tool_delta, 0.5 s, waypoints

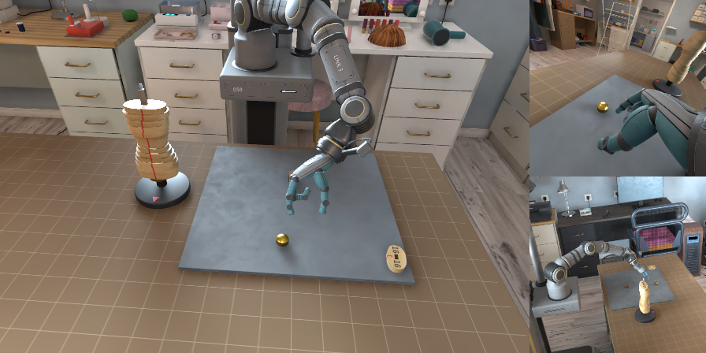R 92 490 519, 3 86 -50, -100 0 -6, 34, tips 13 7 105, 13 71 105, 5 36 62. Base. Camera 549, 1 62 79, 100 -1 0

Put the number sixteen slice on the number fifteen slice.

R500499501500500500500t500500500i500500500m500501499 B548624502
